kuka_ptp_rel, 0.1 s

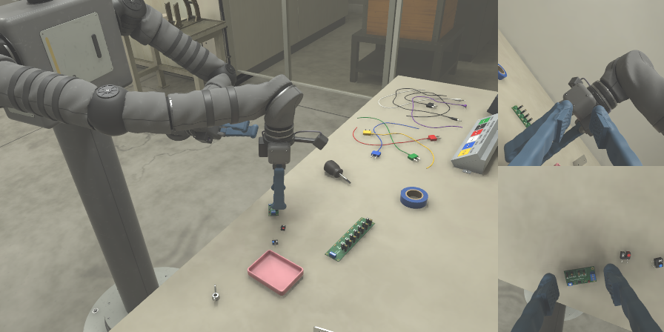R joints 79 -4 -83 40 113 -109 51, 646 15 873, -6 -2 -100, 45 -89 -1, 56. L joints 37 34 -80 123 -30 -91 -18, 544 68 1006, 98 -10 17, -19 -67 72, 22. Camera 1028 -682 1490, -46 70 -55, 86 49 -9

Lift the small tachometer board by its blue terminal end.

R: PTP_REL {A1 0.00, A2 -0.04, A3 0.01, A4 -0.08, A5 -0.01, A6 0.01, A7 -0.04}
